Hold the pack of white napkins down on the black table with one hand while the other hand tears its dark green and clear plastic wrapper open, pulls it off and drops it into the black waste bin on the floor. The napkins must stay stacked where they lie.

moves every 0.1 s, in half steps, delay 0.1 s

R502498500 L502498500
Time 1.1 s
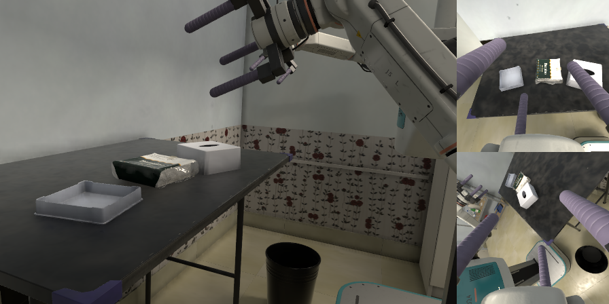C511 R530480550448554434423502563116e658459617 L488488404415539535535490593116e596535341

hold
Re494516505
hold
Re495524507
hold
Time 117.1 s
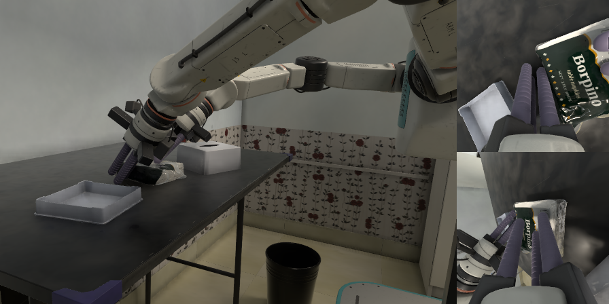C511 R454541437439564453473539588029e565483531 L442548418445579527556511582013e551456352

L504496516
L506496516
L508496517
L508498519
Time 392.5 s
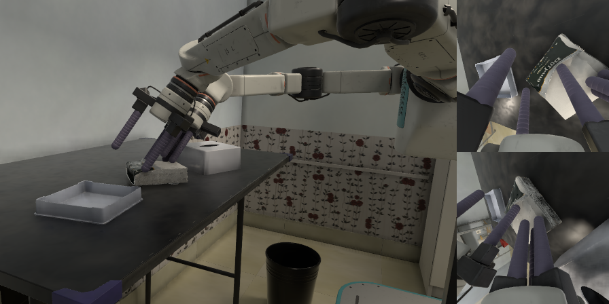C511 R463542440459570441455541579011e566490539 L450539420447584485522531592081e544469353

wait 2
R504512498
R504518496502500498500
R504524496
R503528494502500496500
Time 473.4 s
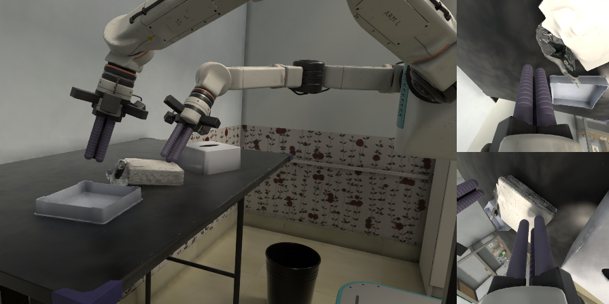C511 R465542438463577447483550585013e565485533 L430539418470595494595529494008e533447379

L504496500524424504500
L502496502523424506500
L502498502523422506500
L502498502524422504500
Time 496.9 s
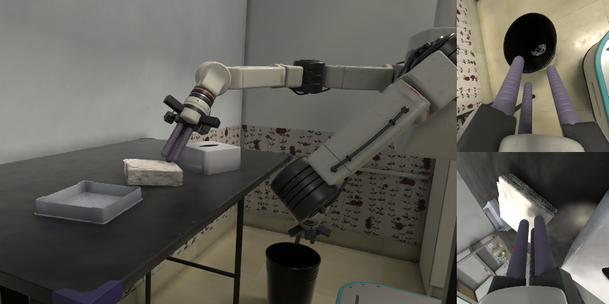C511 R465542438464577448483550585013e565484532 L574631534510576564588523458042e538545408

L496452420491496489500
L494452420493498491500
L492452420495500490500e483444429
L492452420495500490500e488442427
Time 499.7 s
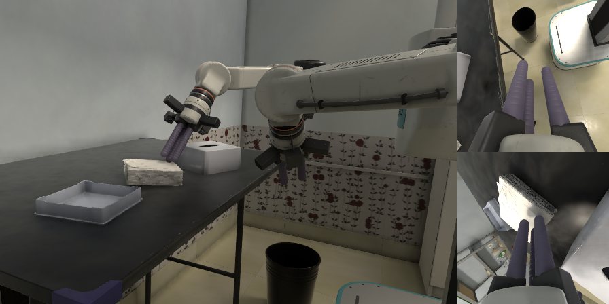C511 R465542438464577448483550585013e565485533 L533543429522573564591508460030e595487327

L430430467509498505500
L429434471509498505500
L429442475507498507500e466494505
L430450479507498507500e461490508
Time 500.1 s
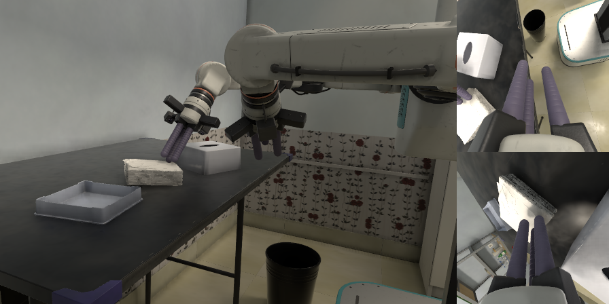C511 R465542438464577448483550585013e565485533 L517529422518570569591514462030e590487328

L430460483509498505500
L430470485509496505500
L433482489507496507500
L433492493503496510500
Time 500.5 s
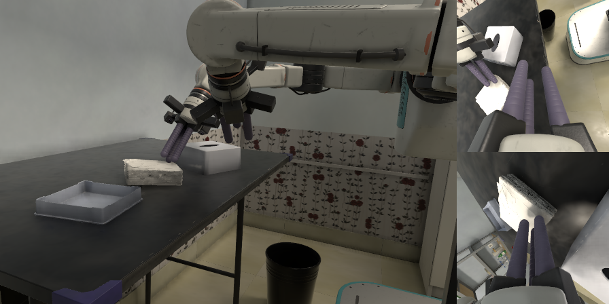C511 R465542438464577448483550585013e565485533 L501522418514567573591520464030e581486330

L427498497501494510500
L420502500499492512500
L414508505499492512500
L410512509499492512500
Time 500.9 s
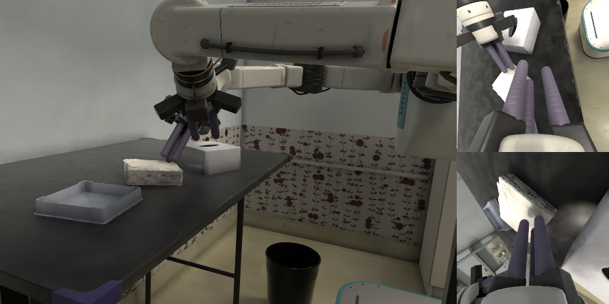C511 R465542438464577448483550585013e565484533 L483523418506567574591527468030e571485334

L405518516499492512500
L402522520499492512500
L400530522499492512500
L406530524499492512500
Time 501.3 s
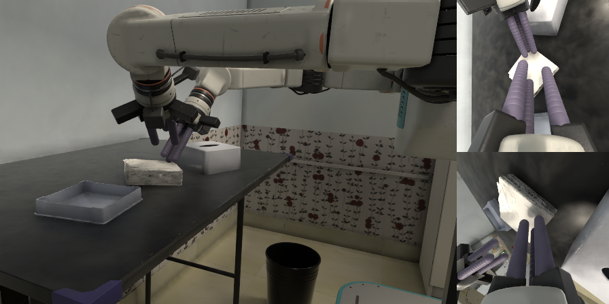C511 R465542438464577448483550585013e565484533 L461528422497567574590534473030e556484341

L443520516
L483506506
hold
hold
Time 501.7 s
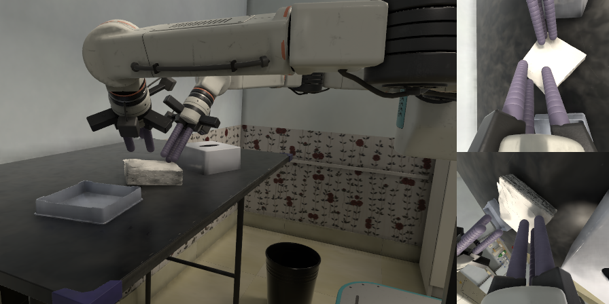C511 R465542438464577448483550585013e565484533 L454531424493567574589537474030e552484345

hold
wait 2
L504496502
hold
hold
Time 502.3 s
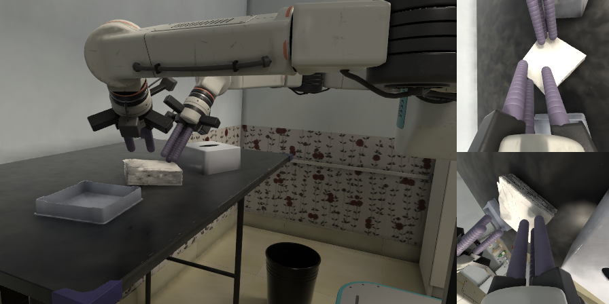C511 R465542438464577448483550585013e565484533 L454531424493567574589537475030e552484345

hold
L501510508500508500484
L500522516500516500500
L500530520500518500500
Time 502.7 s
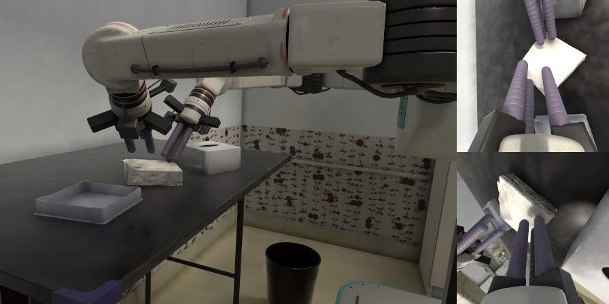C511 R465542438464577448483550585013e565484533 L454533425498567574588537469028e549484347

L502530518498516500500
L501528514498510502500
L501526512
L503524506500500500500
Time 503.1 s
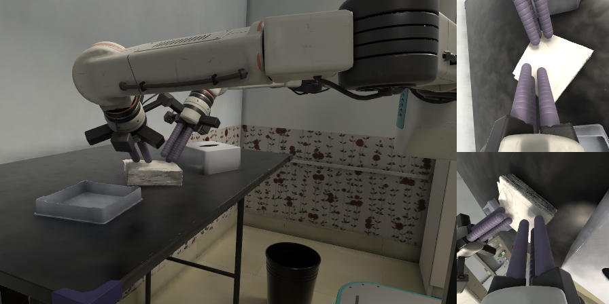C511 R465542438464577448483550585013e565484533 L454540429503568574585537462014e545485351

Re497506490 L504518502e495514507
L504514502
hold
L506514503
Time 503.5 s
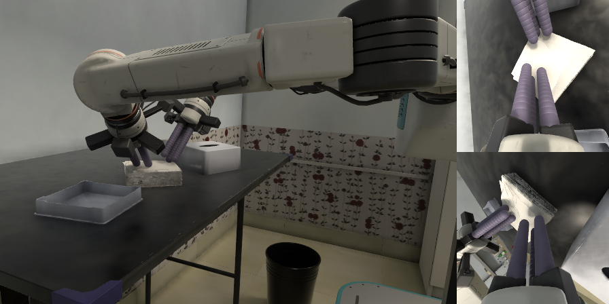C511 R465542438464577448483550585013e565484533 L454541429503567574585538463014e545486351

L511514505
L515512507
L517514508
L519514508
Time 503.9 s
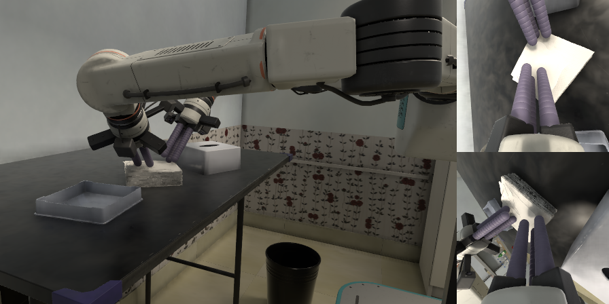C511 R465542438464577448483550585013e565485533 L455541429502567574584539463014e546486350

L519514508
L517514508
L513510505
L508500503
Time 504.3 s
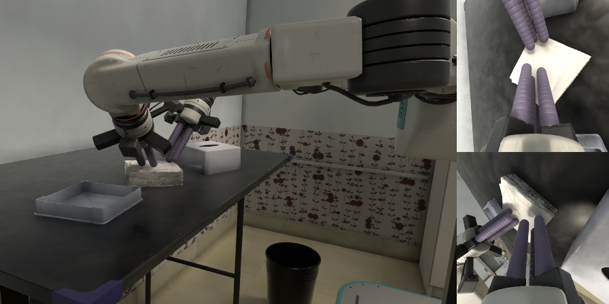C511 R465542439464577448483550585013e565485533 L456541430502567574585539463013e547486349

L506488501
L507472493498494498500
L508460483496486498500
L507470485
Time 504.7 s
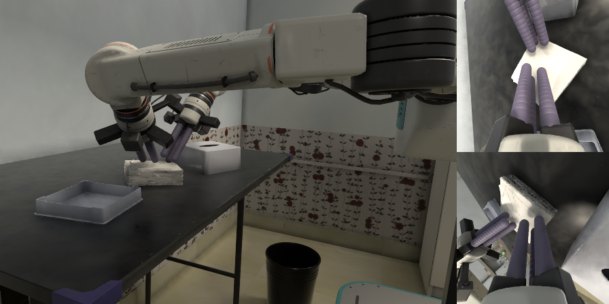C511 R465542438464577448483550585013e565484533 L457536428499569573587537466014e550485346

L504488496500496500500
hold
hold
hold
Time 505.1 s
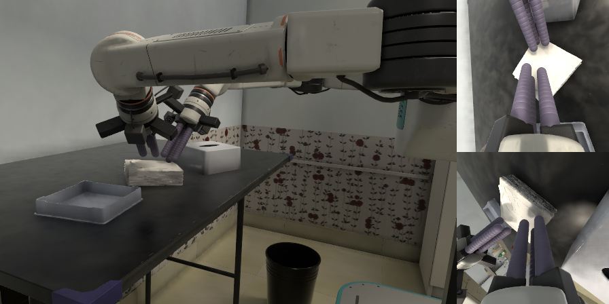C511 R465542438464577448483550585013e565484533 L457535427498569573587536468014e551485346

R506460503 L512488485502486502540
R511418509 L525484467504470502540
R527400527 L538488454506464501540
R543412548500500500540 L540506456506466501535
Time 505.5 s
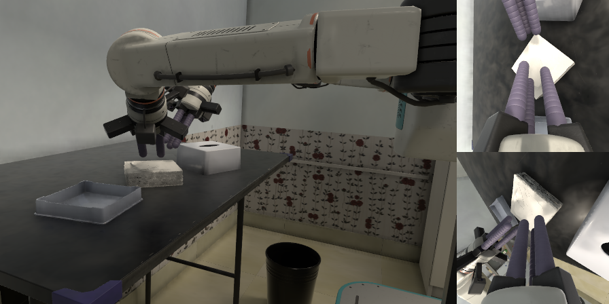C511 R467528441464577448483550585014e566476538 L462533421484567573591538485053e563486337

R547430562498504504540 L527540471504474500500e555502472
R547448562497506506540 L515566488502482500500e525500489
R549460563495508509540 L504554500e504498498
R553462567495510509527 L499524508
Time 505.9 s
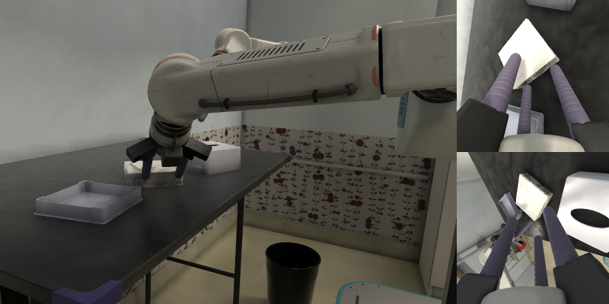C511 R477516454457574448485551585054e572466559 L465544417474565571593538499060e572486333

R562462572497510510500 L499504512500496500500
R566466578497510510540 L503498514500492500500
R568472579497510510535 L505498512500490502500
R566478580497510510500 L507498509500486502500
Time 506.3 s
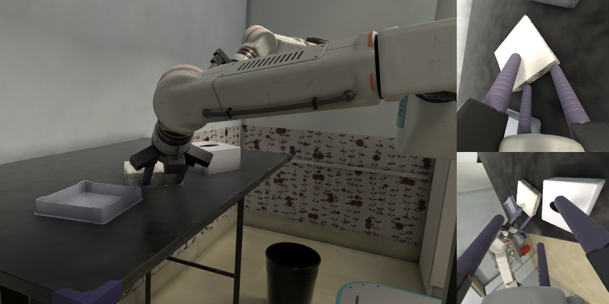C511 R491509471447569450488552585116e585459580 L465545420470565570592538504060e572486333

R566482580499508510500 L509498509500480500500
R566484580501506508500 L509498511500478500500
R568488579503504506500 L509498513500478500500
R568492579505504506500 L509498513500478500500
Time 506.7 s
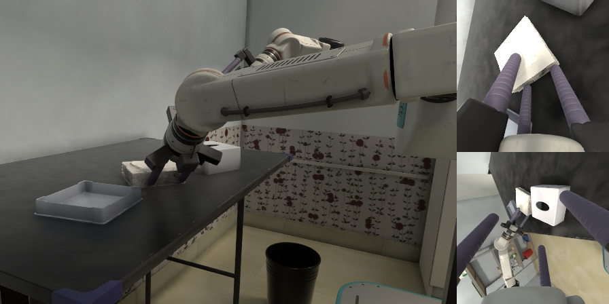C511 R505505488440565453489551585116e602457597 L467545422460565565591538518060e576486331

R550496559505504506500 L509498511498478500500
R523500528 L507498511500480500500
L503498508500486500500
L502498504500494500500
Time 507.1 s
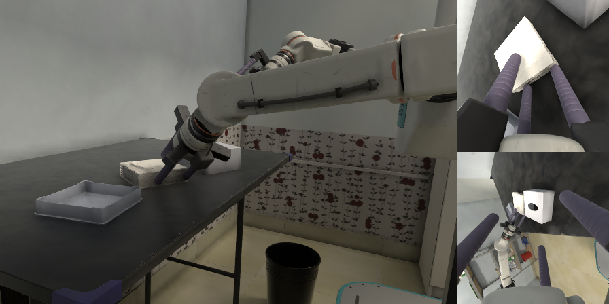C511 R511505496437564456489549586116e610457603 L468545424451565558587538531060e578486331

hold
hold
hold
L502498500
hold
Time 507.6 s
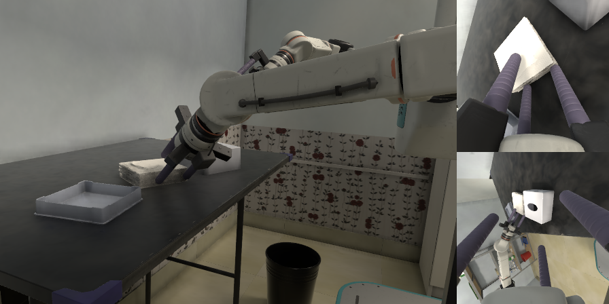C511 R511505496438564456489549587116e610457603 L468545424451565558587538531060e578486331

L502498498
hold
hold
L502494500498502502500
R502498502 L505472489493510507500
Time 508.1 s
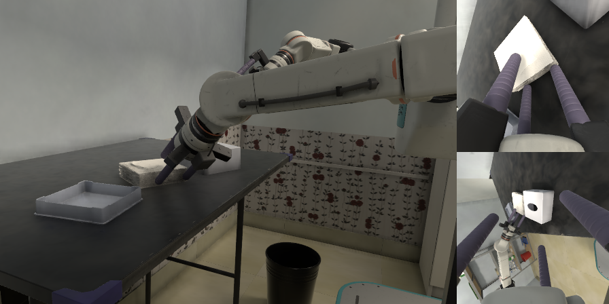C511 R511505496438564456489549587116e610457603 L468545424451565558587538531060e578486331

L508452481487520513500
R502496500 L496448482484526518500
L481456488484526518500
L475474491484526516500
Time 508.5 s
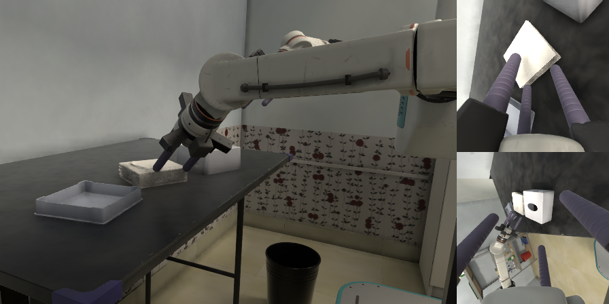C511 R511505496437564456489549586116e610457603 L467536420453566559586550513060e579486330

L475484491484526516500
L475488492484526518500
R504498502 L473490491484526518500
L473492493484526518500
